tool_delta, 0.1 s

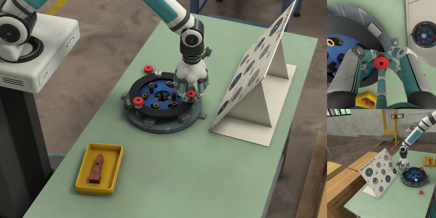R 68 1218 1380, 0 100 0, -1 0 -100, 27, tips 0 -22 146, 20 -6 146, 12 17 146, -12 18 146, -21 -7 146. Base. Camera 2108, -1 68 73, 100 2 0

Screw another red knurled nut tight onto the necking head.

R500500500500500551485t500514492i480505489m486482487r511481488l520507488 B500500500
